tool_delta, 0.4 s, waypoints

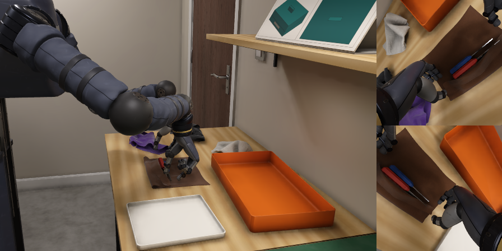R -36 475 1067, -49 85 -19, 79 53 31, 21, tips 15 21 124, 15 72 125, 7 43 74, -10 41 66, -21 39 60. L -86 476 1276, -52 85 -5, -85 -52 -8, 36, tips 15 -22 124, 21 -72 125, 4 -72 125, -12 -72 122, -27 -74 109. Base. Camera 520, 1 28 96, 100 -2 0

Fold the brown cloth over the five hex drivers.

R495497493493500500518t500488500i500512500m500500500r500500500l499500499 L496504493507501499543t500525500i500475500m500477500r500478501l500479497 B500500501
